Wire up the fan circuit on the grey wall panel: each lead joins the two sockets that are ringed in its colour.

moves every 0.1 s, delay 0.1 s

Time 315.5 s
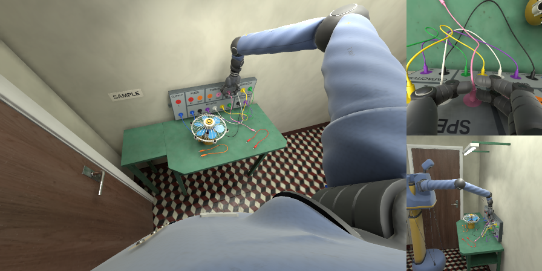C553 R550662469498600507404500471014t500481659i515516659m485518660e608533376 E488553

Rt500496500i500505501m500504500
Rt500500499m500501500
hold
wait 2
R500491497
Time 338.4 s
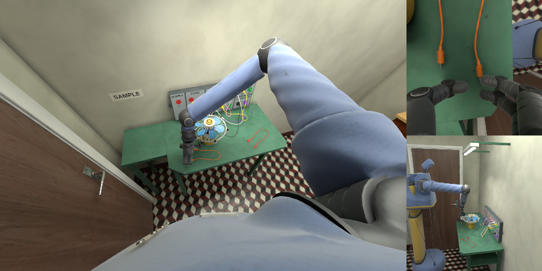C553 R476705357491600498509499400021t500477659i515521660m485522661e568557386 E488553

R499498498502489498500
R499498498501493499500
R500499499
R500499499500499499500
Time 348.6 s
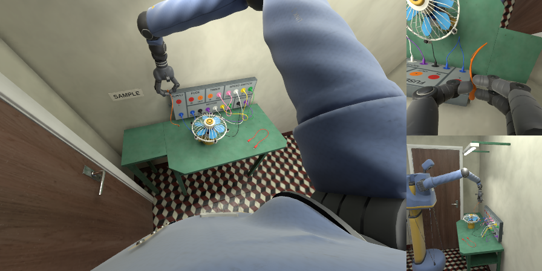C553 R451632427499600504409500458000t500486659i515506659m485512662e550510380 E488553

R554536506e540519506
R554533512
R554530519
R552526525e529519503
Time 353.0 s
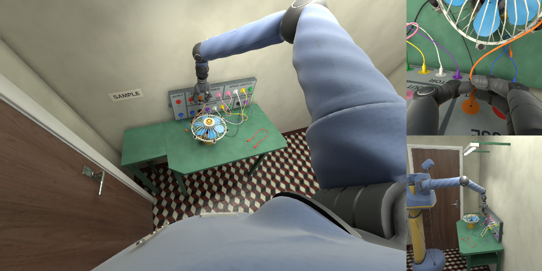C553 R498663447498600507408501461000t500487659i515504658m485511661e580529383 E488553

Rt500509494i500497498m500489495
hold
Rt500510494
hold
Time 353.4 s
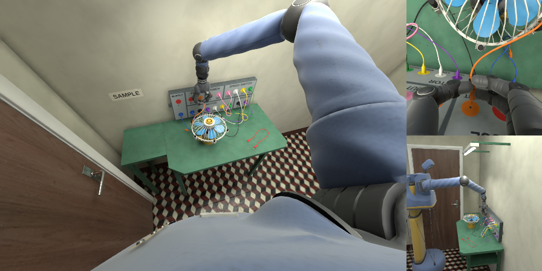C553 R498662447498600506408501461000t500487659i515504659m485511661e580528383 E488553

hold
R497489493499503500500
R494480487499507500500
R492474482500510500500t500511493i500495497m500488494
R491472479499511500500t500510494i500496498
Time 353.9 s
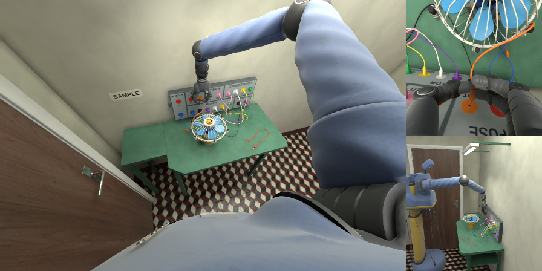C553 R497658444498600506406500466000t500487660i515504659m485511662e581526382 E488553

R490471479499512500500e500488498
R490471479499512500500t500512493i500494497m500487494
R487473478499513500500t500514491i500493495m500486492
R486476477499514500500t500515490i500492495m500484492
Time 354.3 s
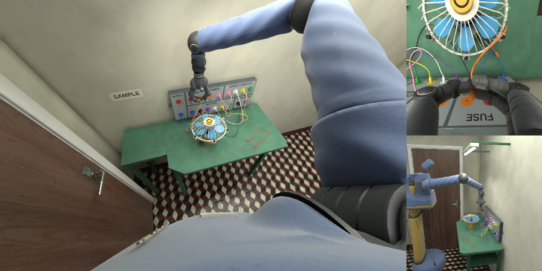C553 R493646435499600506401500485000t500487660i515504659m485511662e583520381 E488553

R484477476499515500500t500517489i500491494m500483491
R482479476499516500500t500518487i500489493m500481489
R480481475499516500500t500519486e488495501
R478483474499516500500e483485499
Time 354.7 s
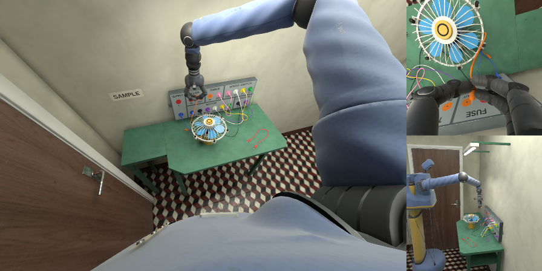C553 R486637425500600505400500508000t500487660i515503659m485511661e581516380 E488553

R477483475499517500500m500481489e479480498
R476482477500518500500e480486499
R475482480500519500500e477490500
R473482484499520500500e472484498
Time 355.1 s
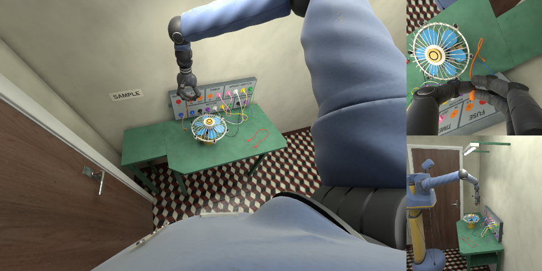C553 R477630415501600505406500533000t500487660i515503659m485511661e573509380 E488553

R470481489499520500500e469485498
R469481492500520500500e471491499
R469482496500519500500e468486496
R469482498500519500500e467485495
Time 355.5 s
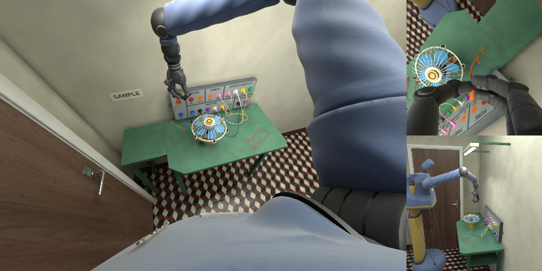C553 R467624412503600504418500557000t500487660i515503659m485511661e564503378 E488553

R473483499500517500500e472492497
R478486499500514501500e480499499
R485491499500509501500e487502500
R491494499500506500500t500516489i500491494m500483491
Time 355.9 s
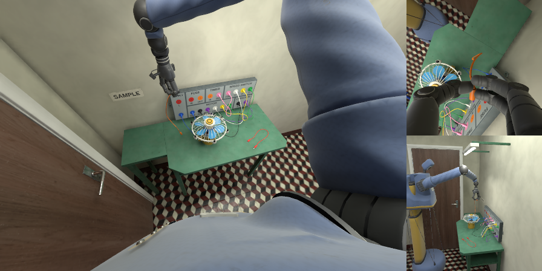C553 R455617412503600503436500577000t500487660i515503659m485511661e552498376 E488553

Rt500513491i500494496m500486493
R498498498t500510494i500497498m500488495
hold
hold
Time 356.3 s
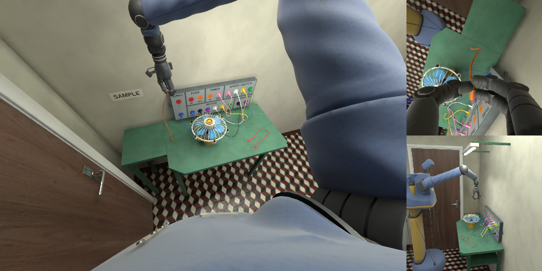C553 R453616411504600502438500579000t500487660i515504659m485511662e550498376 E488553

hold
hold
hold
hold
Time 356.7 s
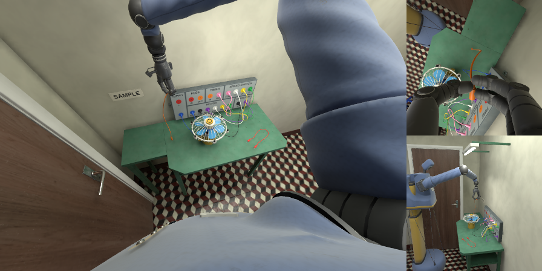C553 R453616411504600502438500579000t500487660i515504659m485511662e550498376 E488553

hold
R495491501500503500500e492492496
R490483504500505500500e485483492
R487484507501506500500t500511493i500495497m500487494e482487493
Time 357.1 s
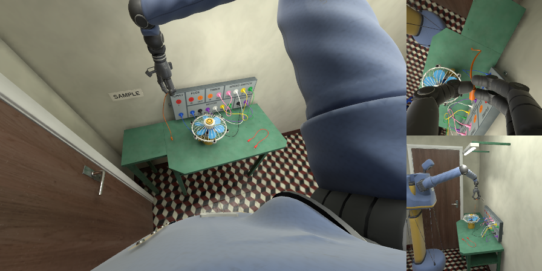C553 R453615412504600502440501580000t500487660i515504659m485511662e549497375 E488553

R485491508501505500500i500496497m500488494
R486497510500504500500
R486499511500504500500
R486501511500504500500
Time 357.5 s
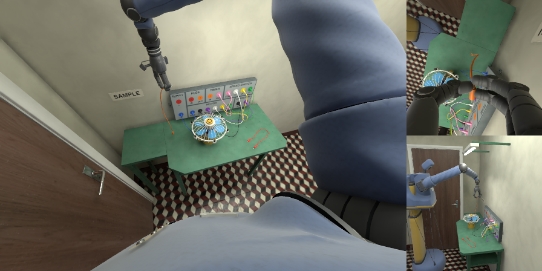C553 R447611417504600502446500584000t500487660i515504659m485511662e540494374 E488553

R487503510501504500500
R492509507501503500500
R498515505
R504518504e499513505
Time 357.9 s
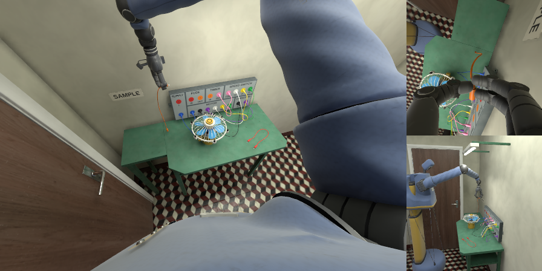C553 R443613420504600502451500587000t500487660i515504659m485511662e536497374 E488553

R509519504e503512505
R517520504e511513507
R524522506e517515508
R531523508e523519510
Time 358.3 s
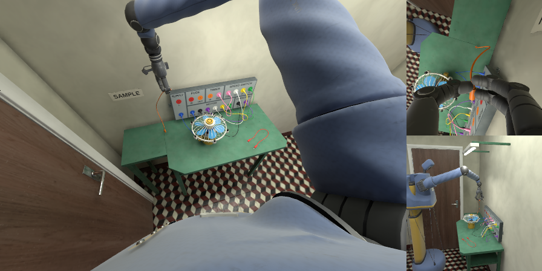C553 R447622423504600502451500587000t500487660i515504659m485511662e539501376 E488553

R535523510e528522510
R537522510500499500500
R537522510500497500500
R536520510500495500500
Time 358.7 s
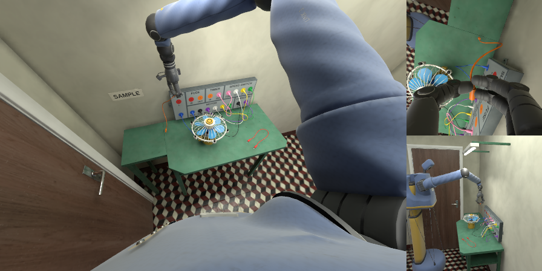C553 R461632428504600502450500587000t500487660i515504659m485511662e551508380 E488553

R534519510500492500500e522509503
R534518510501489500500
R534516510501488500500
R535517510500487499500t500512492i500494497m500487493
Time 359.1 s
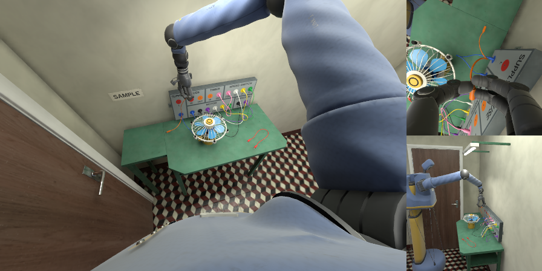C553 R478642434503600503439500579000t500487660i515504659m485511662e565512381 E488553

R534517510500485499500t500511493i500496497m500488494
R529516510501481500500i500495497
R522513509501478500500t500513491i500494496m500486492e516517503
R514512507501474499500t500515490i500492495m500484491e513519503
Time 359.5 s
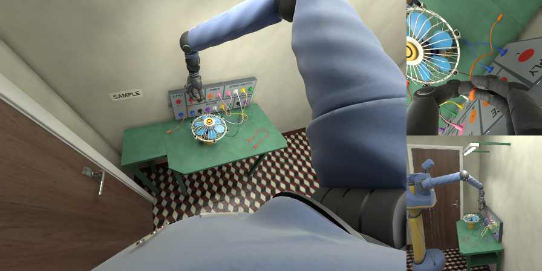C553 R490649438503600504424500565000t500487660i515504659m485511662e571514381 E488553

R509512506501471499500t500517488i500491494m500483490e506515503
R505512506501469499500t500518487i500490493m500482489e507518503
R505511506502469499500t500520486i500489493m500481489
R506511506502470500500e508516502
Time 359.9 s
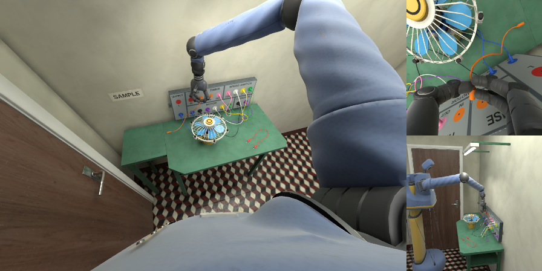C553 R495656442501600506403500523000t500487660i515503658m485511662e577522382 E488553

R505510505501471500500e508517502
R504509504501476500500m500480489
R503505503501483500500
R501502501501489500500
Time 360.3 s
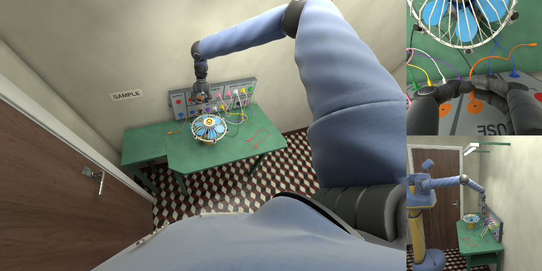C553 R497660445499600507401500487000t500487660i515503659m485511662e579525382 E488553

R500500500501494500500t500518487m500481490
R499499499501497500500t500515490i500492496m500484492
Rt500512492i500495497m500487493
Rt500511493i500496497m500488494
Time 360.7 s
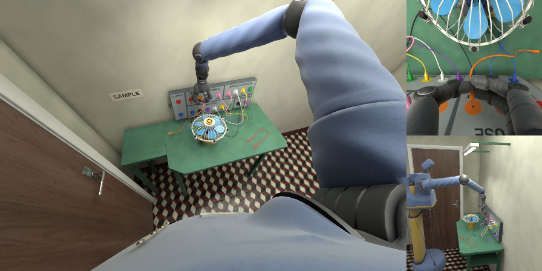C553 R498661446498600508403500476000t500487660i515503659m485511662e580525382 E488553

hold
Ri500496497
hold
hold
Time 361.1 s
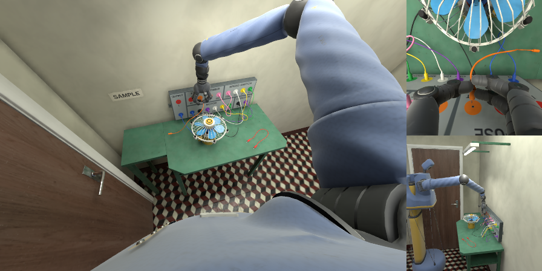C553 R498661446498600508403500476000t500487660i515504659m485511662e580525382 E488553

hold
hold
hold
hold
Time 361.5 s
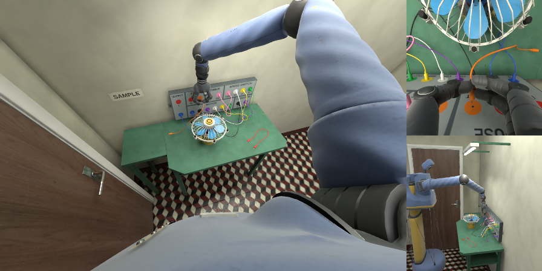C553 R498661446498600508403500476000t500487660i515504659m485511662e580525382 E488553

hold
hold
hold
hold
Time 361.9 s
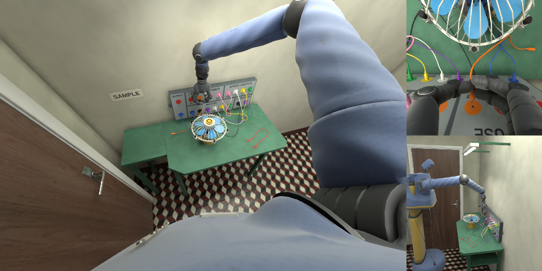C553 R498661446498600508403500476000t500487660i515504659m485511662e580525382 E488553

hold
hold
hold
R499498501500498500500
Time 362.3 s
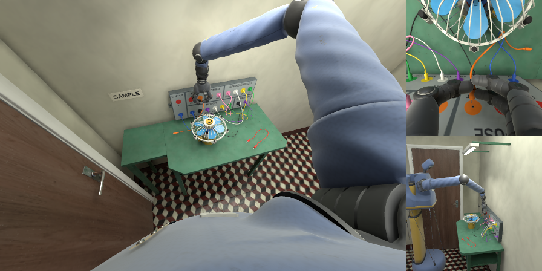C553 R498661446498600508403500476000t500487660i515504659m485511662e580525382 E488553

R499498503500496500500
R499498503500495500500
R499499503501495500500
R499498502501496500500
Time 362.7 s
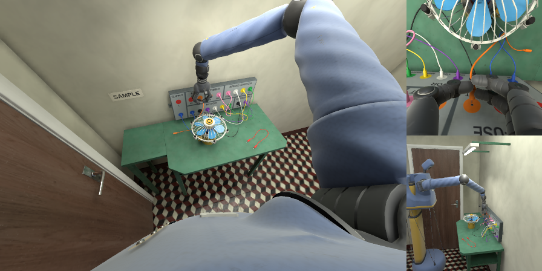C553 R497661447497600508405500470000t500487660i515504659m485511662e579525382 E488553

R499498502
R499500502
R499502502e499512502
R498502502e499517503
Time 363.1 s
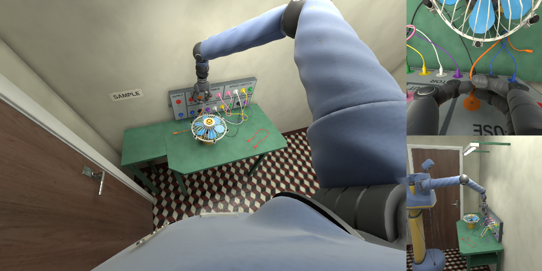C553 R497662449497600508405500468000t500487660i515504659m485511662e579525383 E488553

R498502502e498516503
R498500502e497510502
R498499504i500495497m500487494
R498499505t500514491i500493496m500485492
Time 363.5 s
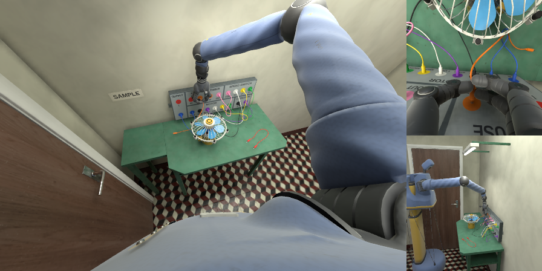C553 R497662450497600508405500468000t500487660i515504659m485511662e579529383 E488553

R497499506t500515490i500492495m500484492
R497499508t500517488i500491494m500483490
R496498510t500519487i500490493m500481489
R497499510t500520485i500488492m500480488
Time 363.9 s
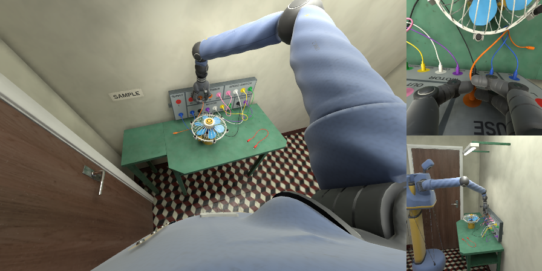C553 R496662453497600508405500468000t500487660i515503659m485511662e577530384 E488553

R497499507t500520486
R498499504
R499499501m500480489
R500499500500499500500
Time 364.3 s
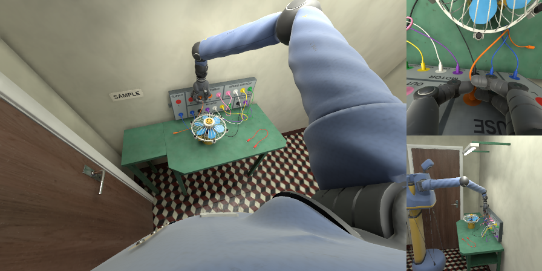C553 R496662453497600509405500468000t500487660i515503659m485511662e577530385 E488553

hold
hold
R499498498
R499498498500500500500
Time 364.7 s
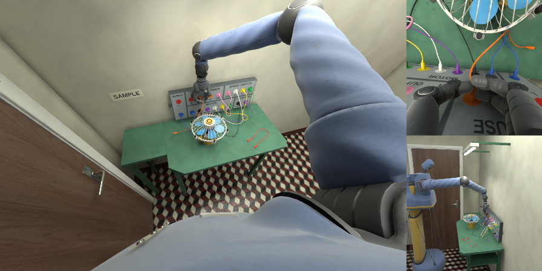C553 R496662453497600509406500467000t500487660i515503659m485511662e578530384 E488553

hold
hold
hold
hold
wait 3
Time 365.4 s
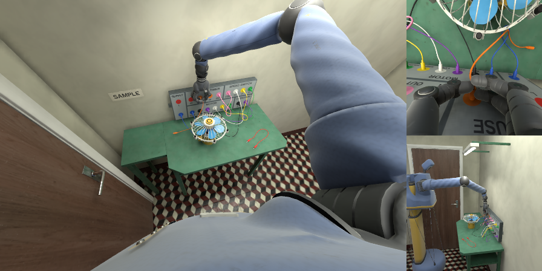C553 R496662452497600509406500467000t500487660i515503659m485511662e578530383 E488553

Rt500517487i500492494m500483490
Rt500506493i500503498m500495495
Rt500494498i500515501m500507498
Rt500490500i500517502m500510499
Rt500490500i500515502m500510500
Rt500494500i500507501m500506500
